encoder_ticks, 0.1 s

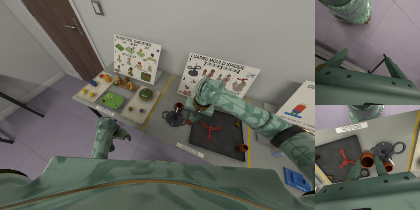R joints 43 37 -57 120 105 -134 135, 358 -161 177, 1 0 -100, 32 95 0, 39. L joints -12 -3 2 112 39 -120 37, 278 244 4, 0 0 -100, 0 100 0, 110. Torso joints 435. Base. Camera 107 3 659, 55 3 -83, 5 -100 0
2542,2467,1395,3411,3238,522,3581,39,1916,2018,2075,3321,2488,687,2474,110,435,0,0,2048

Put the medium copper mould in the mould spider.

2607,2369,1341,3341,3251,511,3665,0,1916,2018,2076,3320,2488,688,2473,110,435,0,0,2048
